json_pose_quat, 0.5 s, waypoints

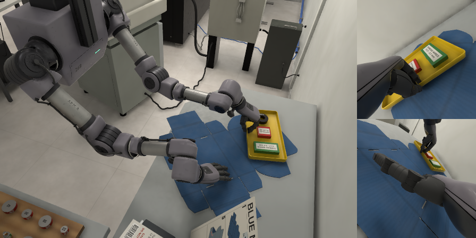R 609 -152 801, 0 0 -100, 53 85 0, 96, tips 120 30 46, 30 139 102, 5 153 102, -20 140 102, -44 122 86. L 707 159 824, 0 0 -100, -96 -27 0, 0, tips 15 -40 124, 21 -53 125, 5 -54 125, -11 -40 65, -27 -38 59. Base. Camera 719 -696 1695, -25 66 -71, 93 37 1
{"right": {"position": [0.609, -0.152, 0.801], "rotation": [0.001, -0.274, -0.962, 0.000], "gripper": 0.096, "thumb": [0.120, 0.030, 0.046], "index": [0.030, 0.139, 0.102], "middle": [0.005, 0.153, 0.102], "ring": [-0.020, 0.140, 0.102], "little": [-0.044, 0.122, 0.086]}, "left": {"position": [0.707, 0.159, 0.824], "rotation": [0.001, -0.796, 0.605, 0.002], "gripper": 0.000, "thumb": [0.015, -0.040, 0.124], "index": [0.021, -0.053, 0.125], "middle": [0.005, -0.054, 0.125], "ring": [-0.011, -0.040, 0.065], "little": [-0.027, -0.038, 0.059]}, "base": [0.000, 0.000, 0.000]}

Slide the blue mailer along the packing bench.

{"right": {"position": [0.609, -0.152, 0.790], "little": [-0.044, 0.121, 0.085]}, "left": {"position": [0.708, 0.160, 0.832], "rotation": [0.001, -0.796, 0.605, 0.001], "thumb": [0.019, -0.069, 0.111], "index": [0.020, -0.040, 0.119], "middle": [0.005, -0.040, 0.118], "ring": [-0.011, -0.040, 0.059], "little": [-0.027, -0.038, 0.055]}}
